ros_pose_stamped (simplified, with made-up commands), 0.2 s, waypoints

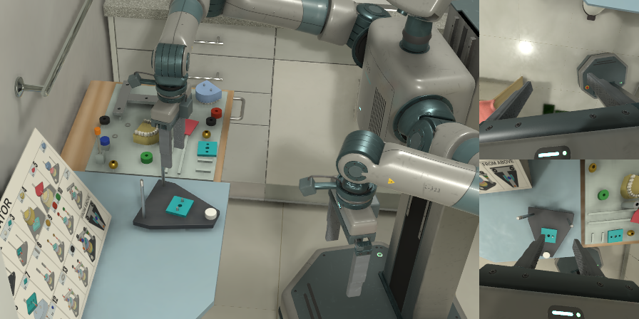R 616 10 157, 1 1 -100, -49 -87 -1, 65. L 355 487 254, 0 0 -100, 0 -100 0, 128. Base. Camera 757 1380 1319, -16 -74 -65, -98 19 3
right_pose: {position: {x: 0.6161, y: 0.0099, z: 0.1570}, orientation: {x: -0.967, y: 0.256, z: -0.004, w: 0.004}}
right_gripper: {position: 0.0647}
left_pose: {position: {x: 0.3547, y: 0.4871, z: 0.2538}, orientation: {x: 1.000, y: 0.000, z: -0.001, w: 0.001}}
left_gripper: {position: 0.1280}
base: {forward: 0.0000, left: 0.0000, turn_left: 0.000}

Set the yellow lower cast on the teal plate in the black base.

right_pose: {position: {x: 0.6271, y: -0.0572, z: 0.1750}, orientation: {x: -0.966, y: 0.259, z: -0.002, w: 0.002}}
right_gripper: {position: 0.0770}
left_pose: {position: {x: 0.3548, y: 0.4868, z: 0.2538}, orientation: {x: 1.000, y: 0.000, z: -0.001, w: 0.001}}
base: {forward: -0.0001, left: 0.0001, turn_left: 0.001}
